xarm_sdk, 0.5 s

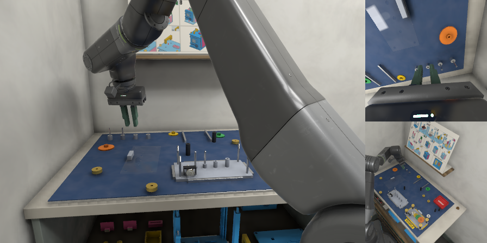R 499 497 882, 26 3 -97, -13 99 -1, 17. Base. Camera -165 143 1074, 94 25 -25, 26 -97 0
arm.set_servo_cartesian([499.0, 496.8, 882.4, -179.6, 15.2, -172.4])
arm.set_gripper_position(135)
base.move(0.0, 0.0, 0.0)

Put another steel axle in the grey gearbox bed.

arm.set_servo_cartesian([526.9, 550.0, 874.5, -180.1, 14.6, -175.0])
